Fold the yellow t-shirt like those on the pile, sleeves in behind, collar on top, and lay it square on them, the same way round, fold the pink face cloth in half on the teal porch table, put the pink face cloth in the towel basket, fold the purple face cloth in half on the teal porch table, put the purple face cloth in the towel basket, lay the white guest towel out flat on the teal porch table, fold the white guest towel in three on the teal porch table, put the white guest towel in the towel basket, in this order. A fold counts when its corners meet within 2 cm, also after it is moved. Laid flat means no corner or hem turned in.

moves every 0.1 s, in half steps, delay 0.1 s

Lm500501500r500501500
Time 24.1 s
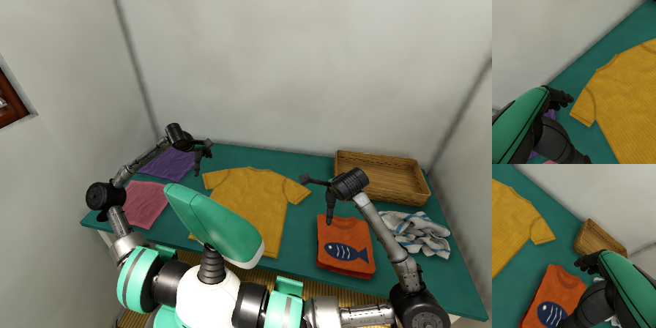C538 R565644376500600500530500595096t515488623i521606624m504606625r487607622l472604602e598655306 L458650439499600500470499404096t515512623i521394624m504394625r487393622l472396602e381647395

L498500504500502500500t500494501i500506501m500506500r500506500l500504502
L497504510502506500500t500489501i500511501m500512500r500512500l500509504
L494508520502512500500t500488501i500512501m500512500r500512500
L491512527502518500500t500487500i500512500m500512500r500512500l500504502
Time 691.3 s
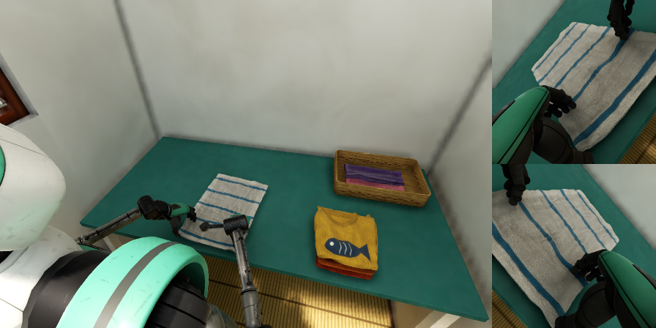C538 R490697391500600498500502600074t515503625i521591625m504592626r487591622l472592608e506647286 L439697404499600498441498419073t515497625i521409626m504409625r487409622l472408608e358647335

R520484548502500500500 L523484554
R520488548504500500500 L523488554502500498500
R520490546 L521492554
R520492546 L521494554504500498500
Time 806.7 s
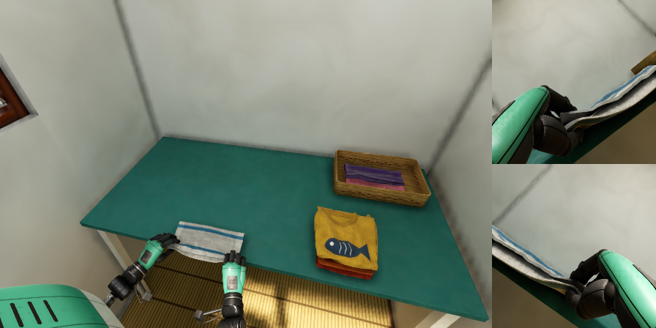C538 R485706369500553585500415553005t516541622i520561626m504561625r487555621l473557609e498727236 L429707386550553569469585457007t516461623i521439625m504440625r487444622l472442609e340728286

Rr500499500 Lr500501500
Ri500486495 Lm500503500
Rl500499500 Lt500495499i499505499
Ll500501500
Rt501515494 Lm501503499r500501500
Lt500494498i500506498r500502500l500501500
R500498500498500500500 L500498500
R498496498496500500500m500494497r500499500 L500496500498500502500
R498490498494500499500 L500490500496500504500i500506498
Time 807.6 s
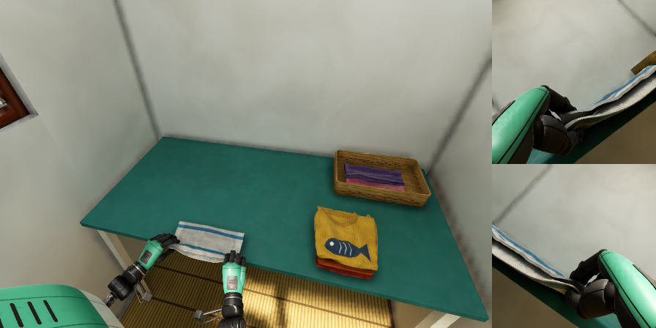C538 R485706369500554584500416554004t516542622i521561626m504561625r487555621l473556609e499727236 L429706386550553568469585457006t517461623i521439625m504441625r487445622l472443609e340728287

R498482498490500501500 L500482498493500505500
R500478500488500501500 L500476500491500507500
R500478502484500501500m501494498 L500476502487500509500
R500478502482500500500 L502478502485500511500
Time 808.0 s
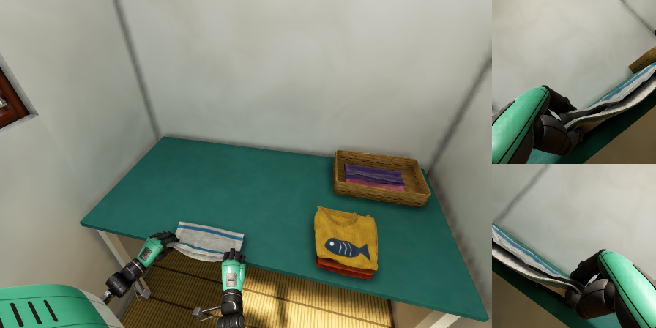C538 R485703369500560580500420560004t516541622i521561626m504561625r487555622l473556609e505725240 L429703386547559565465580452006t517461623i521440625m504441625r487445622l472443609e338726294

R500476502482500500500 L502476504485500511500m500503499
R502474504480500498500 L501474506485500513500
R501472506480500498500 L503470506485500513500
R501472506480500500500i499486495 L503470506485500511500
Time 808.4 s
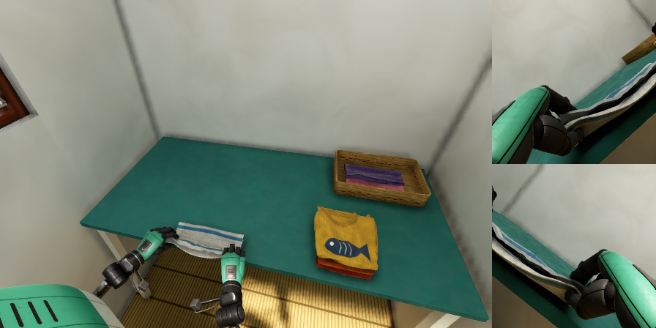C538 R485698370501571571500429571004t516541622i521560626m504560625r487554622l473556609e512721249 L429698387541570558459571443006t517462623i521440625m504441625r487445622l472443609e337722306

R501472506480500500500 L503472506485500511500
R503474506480500500500 L503472508483500512500
R503476506482498500500e524472550 L503474508483500512500
R501476508482498500500e520472550 L503476506485500511500t499492498i499506499m500503499
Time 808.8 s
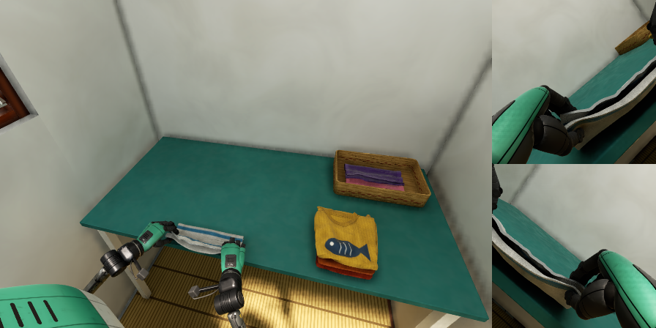C538 R485692371500581558500442581004t516541622i521560626m504560625r487554622l473556609e517716260 L430692388534581547452558434006t517462623i521440625m504441625r487446622l472443609e341718318

R503478508480500498500 L503478506485500511500t499493498
R503478508480500500500 L503476508485500511500l500501500
R501478508480500500500t501516493 L503478508485500511500t500492497i500506498m500503499r500502499l500502500
R501478508482500500500 L503478508485500513500
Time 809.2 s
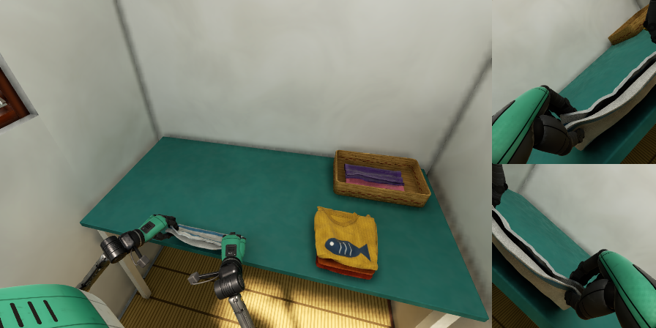C538 R486689372500588547500453588004t516541622i521560626m504560625r487554622l473556609e519711272 L431689389528588539449548429006t516463624i520441626m504442625r487446622l472444609e346713328

R503480508482500500500t501517493 L503480508485500513500m500503499
R503482508480500500500 L503480508485500511500
R503480510480500498500m500494498 L503482508483500511500
R503482510480500498500l500499500 L503484510483500511500
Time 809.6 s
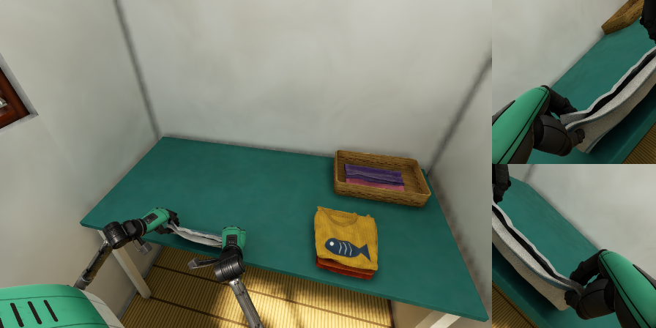C538 R486685374500594534500466594004t516540622i521560625m504560625r487554622l473556609e519704282 L431685391520594528445535424006t516463624i521442625m504443625r487447621l472445609e353706336

R503484510482502500500r500499500 L505484511485500511500
R503486510482500500500i499486495 L505486511485500513500
R505486511482500500500 L503486510485500513500
R505486511480500500500 L503486510485500511500
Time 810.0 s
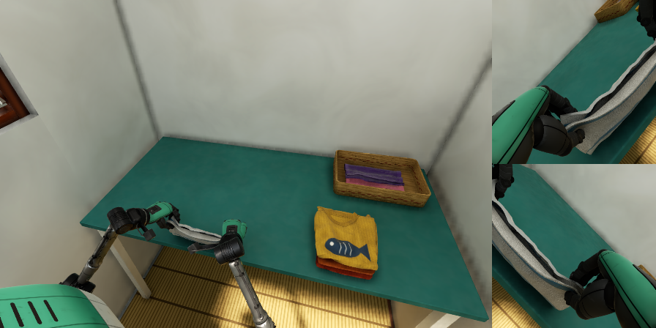C538 R487682376500598519500481598004t516540623i521559625m504559625r487554622l473555609e517698290 L432682393511598515442518421006t516464624i521442625m504443625r487447621l472445609e359700342

R503488512480500500500 L505488511485500511500t500489497
R505488512482500500500 L505488512485500513500
R505490512482500500500 L505490512485500513500
R505492512482502498500 L505492511487500511500i500506498m500503499
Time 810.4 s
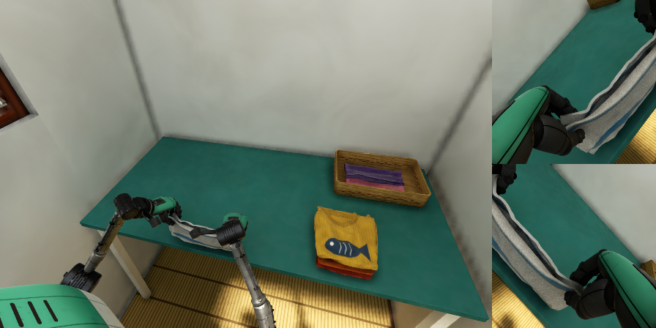C538 R487680378500600506500494600004t516540623i521559625m504559625r487554622l473555609e515691298 L432680395503600505441506419006t517463624i521442625m504443625r487447621l472445609e364692347

R503494510484502499500 L503494510489500509500t500487496i500507498m500504499
R503494508488500499500 L501494508489500507500t500485494i499508497
R501496506492500499500 L501496506491500505500t500482493i499510497m500505498r500501500
R502498504494500499500 Lt501480492i499511496m501506497l500501500
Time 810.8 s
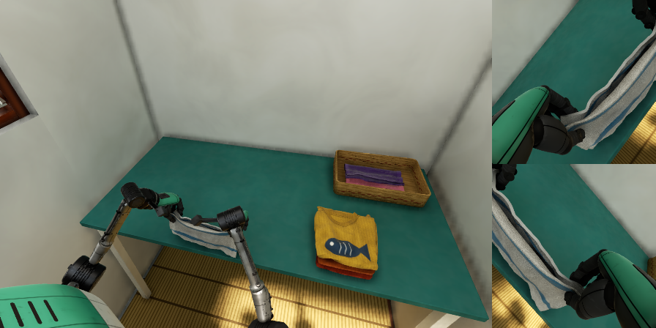C538 R488679380500600495500505600004t516540623i521559625m504559625r487554622l473555609e513686302 L433679397497600496441495419005t517463624i521442625m504443625r487447621l472445609e368688349

Lt501478491i500512496
R500498498
hold
hold
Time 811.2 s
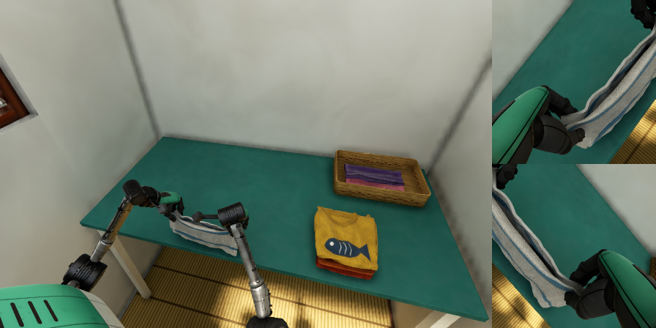C538 R488679380500600493500507600004t516540623i521559625m504559625r487554622l473555609e513686302 L433679397497600495441494419004t517462624i522443625m505444625r487448621l472446609e368688349

Lt500481493i499510497m500505498r500501500
Lt500483494i499509497
Lt500481493i498510497m500506498
Lt500478491i498512495l501501500
L500498500500500502500t501477490i499513495m500507497
R502496502498500500500 L500496502498500502500r500501500
R502494504496500502500 L502494504496500504500
R501492508494500501500 L503494508493500505500e505476509
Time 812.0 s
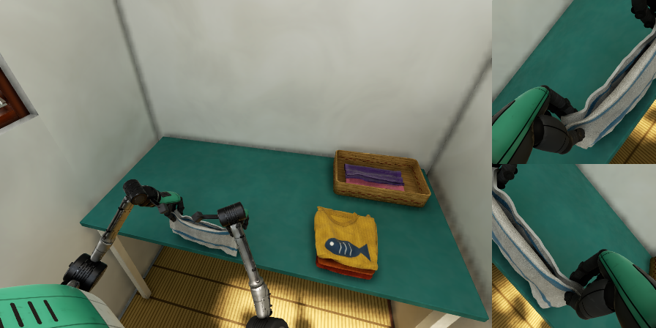C538 R488678380500600492500508600004t516540623i521559625m504559625r487554622l473555609e512685303 L433678397496600494441493419004t517462624i522443625m504444625r487449622l473447609e369686349

R503492510492500499500e501474510 L507494513493500505500e503468510
R507496517490500499500e503466512 L508494519491500507500e507464511
R508498523488500501500e499464514 L508498523489500507500e515464511
R508504525488500501500 L508504525491500507500e517470508
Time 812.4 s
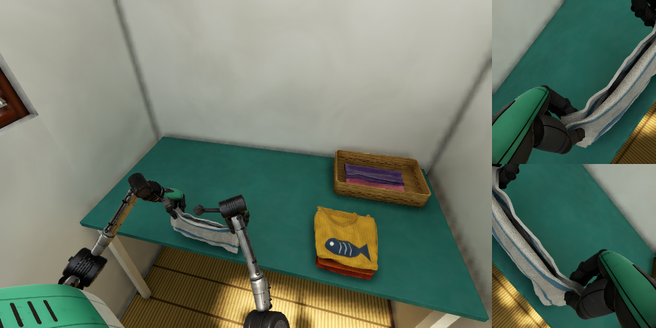C538 R489677383500599485500515599004t516540623i521559625m504559625r487554622l473555609e512678306 L435677400491599488442484420004t517462624i522443625m504444625r487449622l473447609e371679352

R510508525490500499500 L508508525491500505500
R510510523492500499500 L508510521493500505500
R508512523492500499500 L508512521493500505500
R508512523494500499500 L508512523496500504500
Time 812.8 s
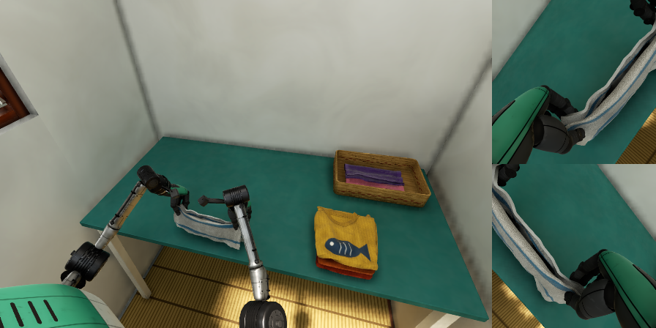C538 R491679388500597477500523597004t516540623i521559625m504559625r487554622l473555609e509674309 L436679405486597482443477421004t517462624i522443625m504444625r487449622l473447609e375674352

R506512521496502500500 L506514521496500504500
R506514521496500500500 L506514521
R508516521496500500500 L506514519498500502500e506484503
R508516519 L506516519498500504500e504480502
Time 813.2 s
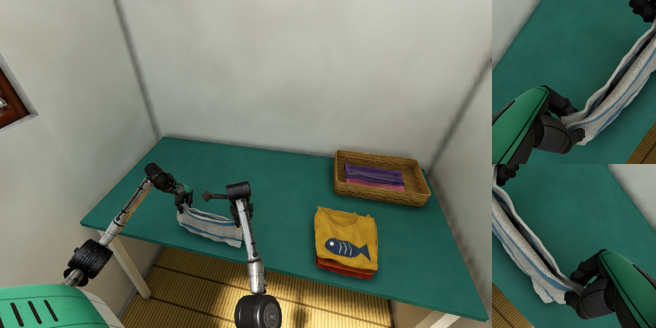C538 R492683393500596473500527596004t516540623i521559625m504559625r487554622l473555609e506671311 L438683410484596478443473422004t517462624i522443625m504444625r487449622l473447609e378671353

R506516519498500500500 L504518520e506482503
R506516519498500500500 L506518519498500502500
R507518517498500500500e493486505 L504518518
R507518517e498486504 L504518518
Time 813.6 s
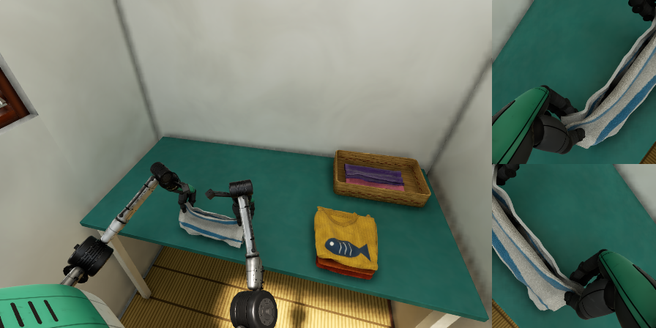C538 R493687397500596471500529596004t516540623i521559625m504559625r487554622l473555609e504669313 L439687414482595476444470423004t517462624i522443625m504444625r487449622l473447609e380668353

R507516517e498488504 L505518516
R507518517 L505518516
R507518517 L505518516
R507520515 L505518516
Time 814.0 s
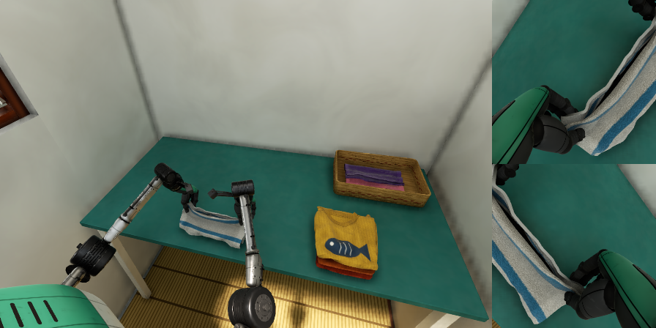C538 R495691401500596471500529596004t516540623i521559625m504559625r487553622l473555609e502667314 L440691418482595476444470423004t517462624i522443625m504444625r487449622l473447609e383667352

R507520515 L505520514
R507520515 L505520514
R507520515502500500500 L505520514502498500500
R505520514504500500500 L503520514504500498500
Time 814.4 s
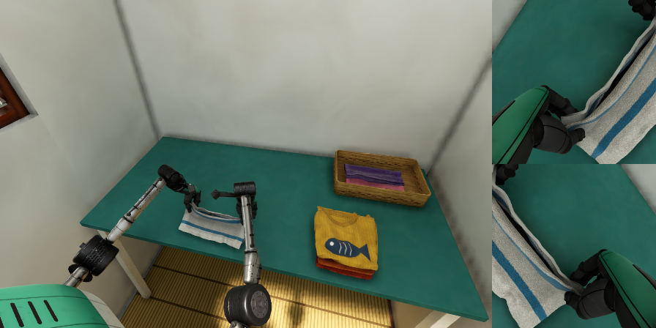C538 R496695404500596471500529596004t516540623i521559625m504559625r487553622l473555609e500666315 L441695421483596476444470423004t517462624i522443625m504444625r487449622l473447609e386666352

R505520512 L503522514
R505518512 L503520512502500498500
R505516511504500498500 L503516510
R503512506 L501512506502500498500
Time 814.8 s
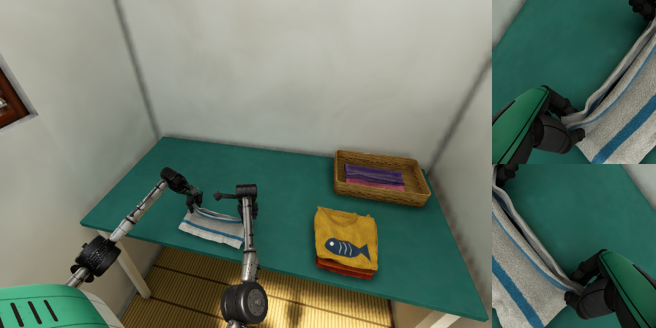C538 R497700408500596473500527596004t516540623i521559625m504559625r487553622l473555609e498666315 L442700425484596478443473422004t517462624i522443625m504444625r487449622l473447609e387667351

R504508504 L502508504
R500504502
hold
hold
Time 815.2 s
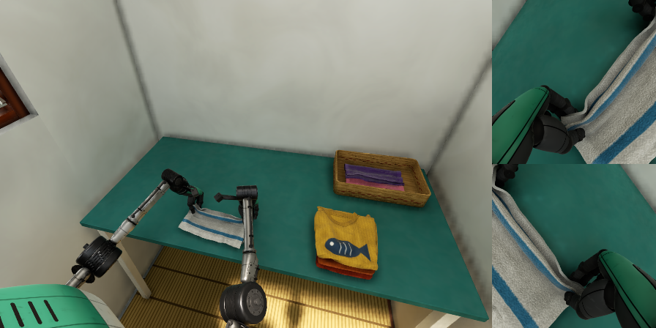C538 R497701408500597474500526597004t516540623i521559625m504559625r487553622l473555609e498667315 L443701425484596479443474422004t517462624i522443625m504444625r487449622l473447609e387667351

Lt500480492i499511496m500506498
Lt501477490i498512495m500507497
R502500500502500500500 L500500502502500500500
R502500502 L500500504502500498500t501479492i499512496m501506498
R502500504504500500500 L500500504504500498500t501477490i500513495m501506497
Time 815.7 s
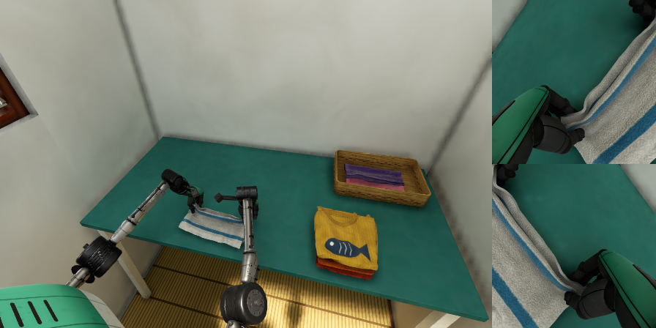C538 R497701408500597475500525597004t516540623i521559625m504559625r487553622l473555609e498667315 L443701426485597480443475422004t517462624i520442625m504444625r487449622l473447609e387667351

R501498506506500501500 L501498506504500496500
R503500506508500499500 L503498510507500495500i499513495m500507497
R505500509510500499500 L503500510507500495500
R505500511510500501500 L503502510509500495500t500483494i499510497m500505498
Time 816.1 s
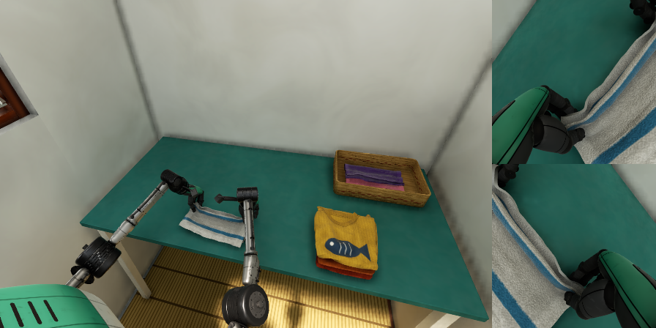C538 R498702410500598481500519598004t516540623i521559625m504559625r487553622l473555609e500669314 L444701428488598484442480421003t517462624i521443625m504444625r487449622l473447609e386669351

R503500510510500501500 L503500512509500493500t499489497i499506498m501503499
R503500510510500499500 L503498512509500493500
R503500508508500499500 L503500512509500495500i500507498m500504499r500501500l500501500
R503502508508500501500 L503502510506500497500
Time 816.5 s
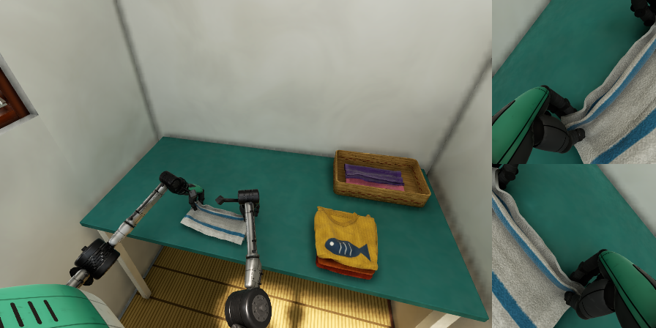C538 R499702413500599487500513599004t516540623i521559625m504559625r487553622l473555609e501671313 L444702431492599490442488420005t517462625i521442626m504444626r487449622l473448609e384671352

R505502511508500501500 L503502510507500495500i500508498m500505498
R505502511508500499500 L503500510507500495500t499488496i499509498
R503500508508500499500 L501500510506500497500
R502500504 L501500506504500496500r500501500l500501500
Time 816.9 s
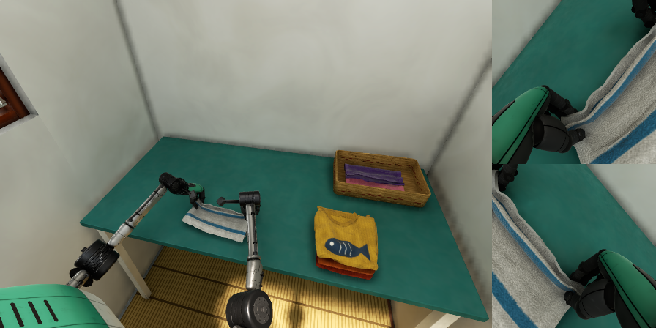C538 R499702415500600493500507600004t516540623i520559625m504559625r487553622l473555609e502673313 L445702433496600494441493419005t517463625i521442626m504444626r487450622l473448609e383672352

R502500504504500500500 L502500504t499487496m500505498
hold
L500498500502500500500
Li500509497m501505498
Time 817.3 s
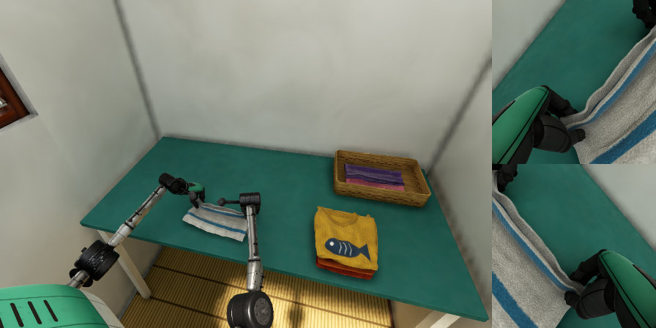C538 R500702416500600495500505600004t516540623i520559625m504559625r487553622l473555609e502673313 L446702434497600496441495419005t517463625i521443627m503444626r487451622l473449609e383673351

L500500500r500501500
hold
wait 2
R500498502502500500500t501517493 L502498502500500498500i499508497r501500500
R500498504t500509497i500492497m500497498r500503500l499503500 L502498502502500498500t499491497i499506498m500503498r500497500l499497500
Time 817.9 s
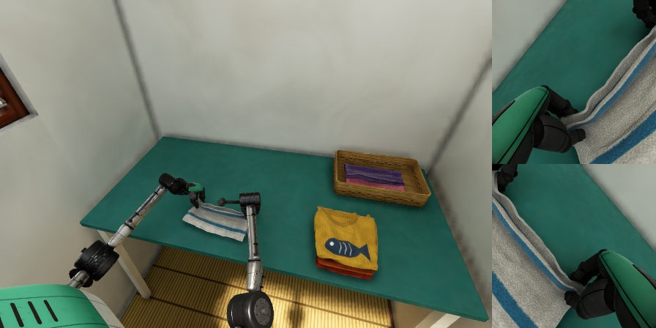C538 R500702416500600495500505600004t516540623i520559625m504559625r487553622l473555609e502673313 L446702434497600496442495419004t517463625i522443626m504444626r487451622l473449609e383673351

R502498504504500500500t499497500i500499499m500501499r500507500l500506500 L504498504504500498500t498501499i499498499m500496499r500492500l499491500
R499498506t499492502i500502500m500502500r500508500l500506500 Lt498500499i500501499m500499499r500492500l501494500
R499500506504500498500t499488502i500505500m500505500r500509500l500507500 L504500504502500498500t498505499i500495499m500494499r501492499l500491500
R499498506504500498500i500504500m500503500r500504500l500505500 L504498504502500496500t498502499i500499499m500498499r500495500l500495500
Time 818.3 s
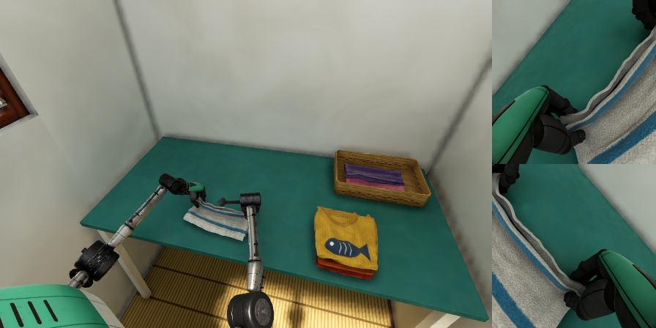C538 R500702418500600498500502600014t515533624i521562625m504562625r487562621l473562609e502673313 L446702435498600498442497419010t516466625i521440626m504441625r488443621l473441609e383673351

R502498504504500500500t499491500i500506500m500506500r500506500l500508500 L502498504504500496500t498508500i500493499m500492500r500491500l500492500
R500496504504500500500t500498500i500501500m500501500r500502500l500503500 L502496504t499505500i500497500m500497501r500495500l500496500
R500496504504500500500t500496500i500505500m500505500r500506500l500506500 L504496502502500498500t500509500i500493500m500493500r500492500l500492500
R500496504504500500500t500499500i500502500m500502500r500503500l500503500 L504496502504500496500t500502500i500498500m500498500r500497500l500496500
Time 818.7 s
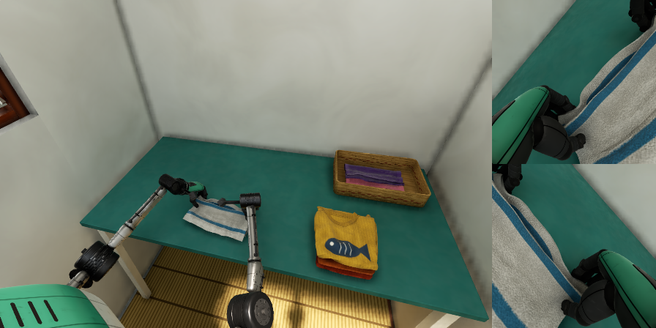C538 R500702419500600500500500600025t515526625i521566625m504566625r487566622l472568609e502674312 L447702436500600500442500419022t514472624i521435625m504435626r488436621l472434609e383673351

R500498504504500500500t500495500i500506500m500506500r500506500l500506500 L502498504t501506500i500493500m500493500r500492500l500492500
R499498506504500498500t500499500i500502500m500502500r500501500l500502500 L502498504502500498500t501501500i500497500m500497500r500497500l500497500
R499496506504500498500t500495500i500505500m500506500r500505500l500506500 L506496503502502498500t500506500i500493500m500493500r500493500l500493500
R500496504504500500500t500498500i500501500m500502500r500502500l500502500 L504496502504500496500t500502500i500498500m500498500r500498500l500498500
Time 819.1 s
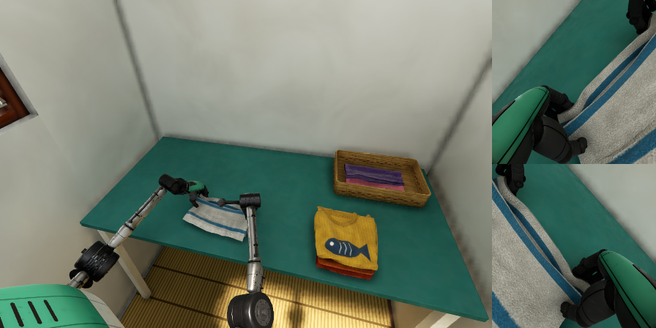C538 R500702420500600503500497600033t515523625i521571625m504571625r487571622l472573609e502674312 L448701437502600502441503419032t515477624i521429625m504429625r488429621l472427609e383674351

R500496504504500500500t500494500i500506500m500506500r500506500l500506500 L502494504504500496500t500507500i500494500m500494500r500494500l500494500
R500496504504500500500t500498500i500502500m500501500r500501500l500501500 L502496504t500502500i500498500m500498500r500498500l500498500
R499494506504500500500t500494500i500506500m500506500r500506500l500506500 L504494504502500498500t500506500i500494500m500494500r500494500l500494500
R502494504504500500500t500498500i500501500m500501500r500502500l500501500 L504494504504500498500t500502500i500498500m500498500r500498500l500498500
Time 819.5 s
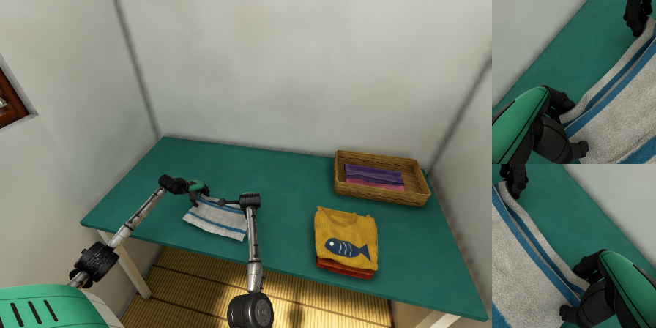C538 R500701421500600506500494600042t515518625i521576626m504576625r487576622l472578610e502674312 L449701438504600505441506419042t515482624i521424625m504424625r488424622l472422609e383674351

R500494504504500500500t500493500i500506500m500506500r500506500l500506500 L502496504504500496500t500506500i500494500m500494500r500494500l500494500
R500496504504500498500t500498500i500502500m500501500r500501500l500501500 L502496502t500502500i500498500m500498500r500498500l500498500
R499496506504500498500t501493500i500507500m500506500r500506500l500506500 L504494504502500498500t500507500i500494500m500494500r500494500l501497500
R500494504504500500500t501498500i500502500m500502500r500502500l500501499 L506494505504500498500t500502500i500499500m500499500r500498500l500499500
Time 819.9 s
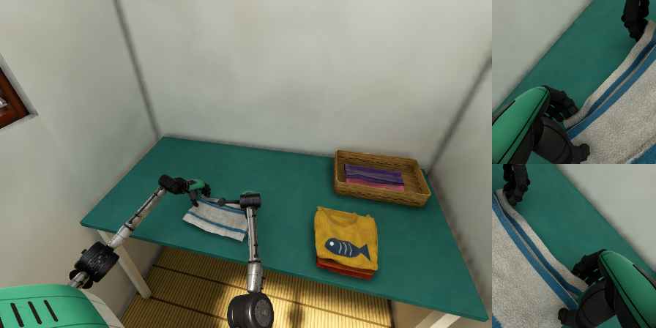C538 R500700422500600509500491600052t514513625i521580626m504580625r487580622l472583610e502675312 L449700439505600507441509419052t515486624i521419625m504419625r488419622l472417609e383674351

R500494504504500500500t500494500i500506500m500507500r500507500l501503500 L504494502504500498500t500507500i500494500m500494500r500494500l501496500
R500496504504500500500l501502500 L502496502502500496500
R500496502 L500496502
Rl500503499 Ll500498500
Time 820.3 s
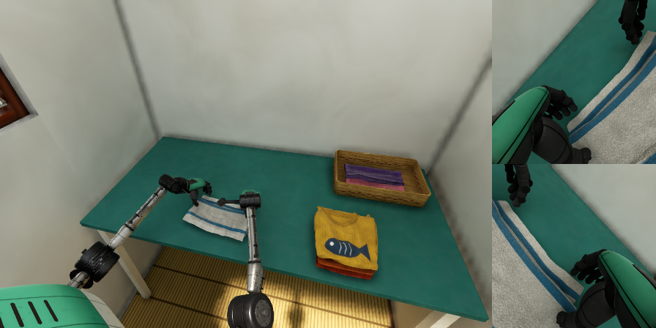C538 R500699424500599512500488599064t515508625i521586626m503587625r487587622l473587610e502675312 L450699440507599509442512420065t515493624i521413625m504413625r487413622l473413609e383675351

R500498500 Ll499498500
hold
Ll500499500
R500492498502500500500 L500494498502500500500
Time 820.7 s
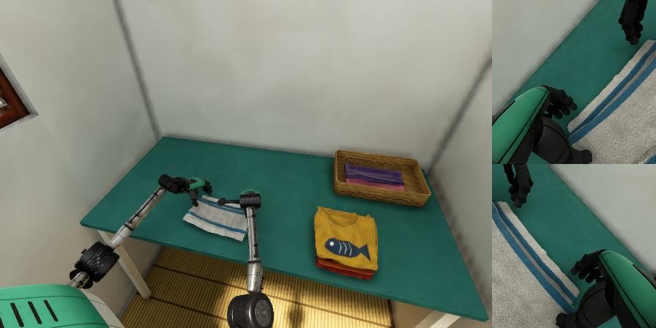C538 R500699424500599512500488599065t515507625i521587626m503587625r487588622l473590609e502675312 L450699440508599509442512420066t515494624i521413625m504413625r487413622l472411609e383674351

R498486498504500500500 L500488498504500500500
R498480496506500499500 L498480496504500498500
R497476492506500499500t500502500i500498500m501497500r500497500l500495501 L497474494506500497500t500497500i500503500m500503500r500503500l500501500
R495476486510500499500t500508500i500492500m501492500r500492500l500493501 L493474489509500493500t500491500i500509500m500508500r500508500l500507500
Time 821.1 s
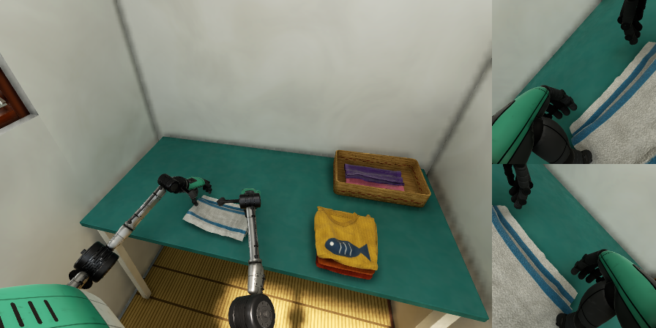C538 R500696423500599515500485599065t515507625i521587626m504587625r487588622l473590609e504676311 L450696440508599512442514420066t515494624i521413625m504413625r487413622l473411609e380676351

R494480477516500501500t500501500i500501500m501500500r500494500l500495500e537530469 L489478483513500491500t500497500i500502500m500501500r500506500l500505500
R493488467518500502500t501507500i500497500m500499500r500495500l500496500 L486484475515500489500t501490500i499505500m500502500r500506500l499505499
R490492461518500500500t500501500i500498500m500498500l500500499 L485486468515500489500t500497500i500504500m500504500l499498499e444542493
R488496459516500499500t500503500m500495500r500496500l500496500 L483490466513500489500t500496500i500505500r500504500l500503500
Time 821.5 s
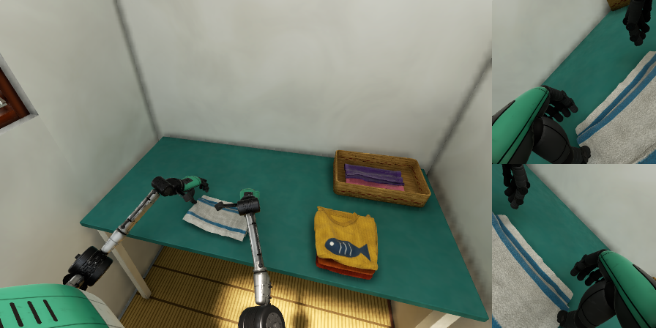C538 R498692418500596527500473596056t515513625i521583626m504584625r487581622l473583609e512684303 L448692436515596522443526422053t515486624i521419625m504417625r488420622l473418609e370684350

R488496459514500499500t500504500i500496500m500495500 L483492464511500491500t500498500i500503500m500505500r500502500l500503500
R488496459514500501500i500495500m500495500 L483494464511502491500t500494500i500503500m500501500
R488496459514500501500t501508499m500498500 L485494465511502491500t501485498i500508499m500503499
R488498459514498501500t500501500m500498500 L485496467511500491500t500498500i500502500m500502500
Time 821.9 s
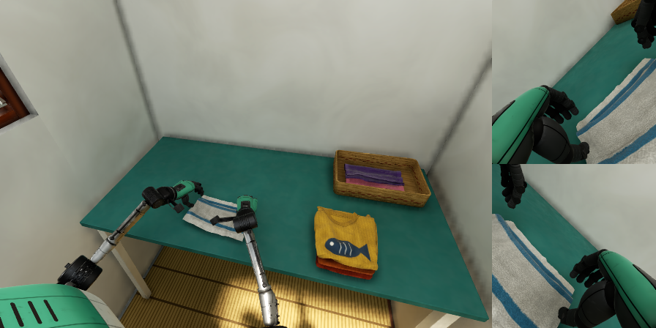C538 R496691410500593538501462593046t515517625i521578626m504578625r487577622l473579609e518692294 L445690428522593531445538425043t515481624i521424625m504422626r488423622l472421609e360692347

R488498457514498499500 L483498466511500491500t500505500i500498500m500501500
R490500457516500499500 L483500464513500491500
R490502459518500500500 L485500465515500489500
R488504459518500500500 L485504465515500489500
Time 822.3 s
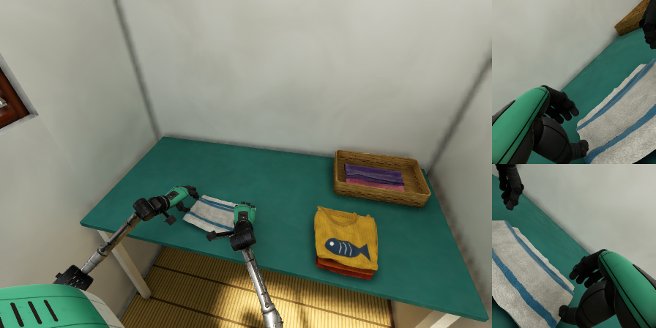C538 R494690401501587549500451587044t515517625i521576626m504577625r487577622l473579609e522699284 L442689421528588539448548429043t515482624i521424625m504424625r488423622l472421609e352699341

R488504459518500500500 L485506465515500489500
R488506461520500502500 L485508467515500487500
R489508463520500502500 L487508469515502487500
R489510469520500500500 L488510473517502488500
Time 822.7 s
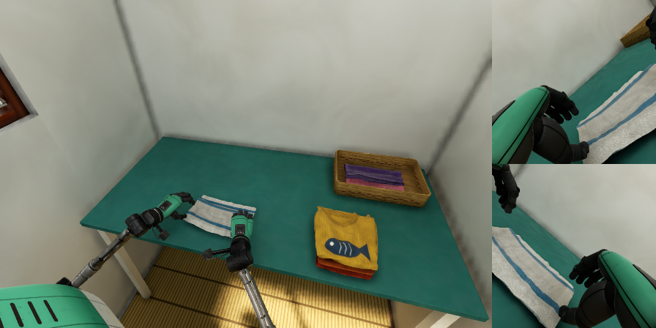C538 R491691393500579561501439579044t515517625i521576626m504577625r487577622l473579609e523705273 L439691414535579549453561436044t515483624i521424625m504424625r488423622l472421609e345706334

R492510475520500500500 L490512477517500488500
R492518479518498500500 L492522479515500489500e480528460
R496526482516500499500 L494532481513500491500e484528460
R497530486514500499500 L495534488511500493500
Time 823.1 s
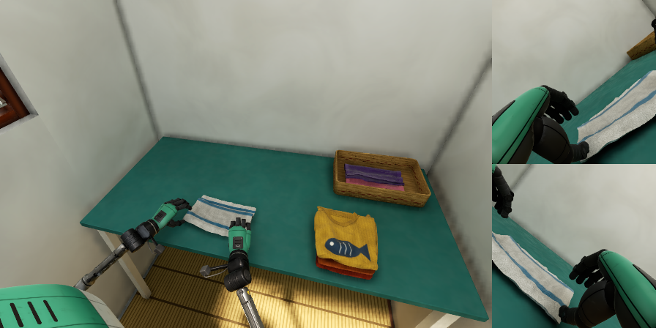C538 R490694388500570572500428570044t515517625i521576626m504577625r487577622l473579609e521712263 L437694410542570558458572444044t515483624i521424625m504424625r488423622l472421609e340712325

R497528492510500501500 L497530494507500495500
R498520498506500501500 L498522498504500496500
R500516498504500500500 L498518498504500496500
hold
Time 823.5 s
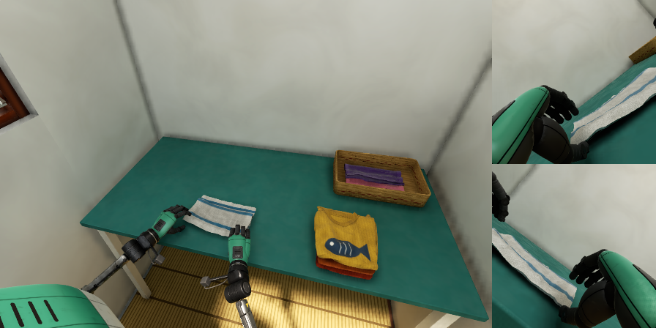C538 R489699386500565576500424565044t515517625i521576626m504577625r487577622l473579609e518716259 L436699408545565562461576448044t515483624i521424625m504424625r488423622l472421609e340716320

R500502500
L500498500
hold
hold
R500498500 L500500500
